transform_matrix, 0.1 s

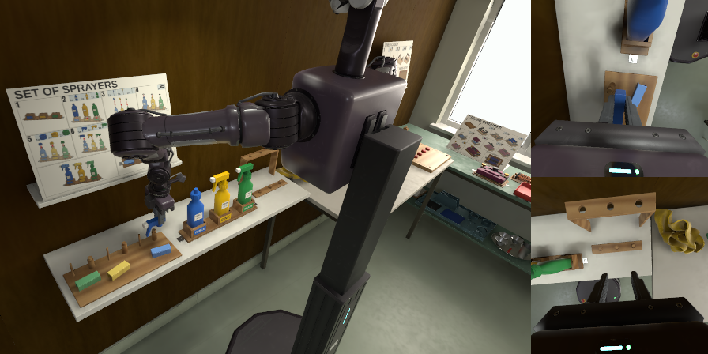R 413 -298 1053, 18 0 -98, -1 -100 0, 40. L 455 313 924, 9 0 -100, -100 1 -9, 17. Base. Camera -351 731 1691, 55 -65 -53, -70 -70 13
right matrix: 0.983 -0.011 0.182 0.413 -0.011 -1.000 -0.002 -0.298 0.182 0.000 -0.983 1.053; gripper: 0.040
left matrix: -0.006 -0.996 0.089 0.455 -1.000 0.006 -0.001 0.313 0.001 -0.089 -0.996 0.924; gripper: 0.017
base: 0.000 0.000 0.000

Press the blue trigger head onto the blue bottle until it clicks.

right matrix: 0.983 -0.012 0.182 0.413 -0.012 -1.000 -0.001 -0.299 0.182 -0.001 -0.983 1.053
left matrix: -0.006 -0.997 0.071 0.431 -1.000 0.006 -0.001 0.291 0.000 -0.071 -0.997 0.964; gripper: 0.000
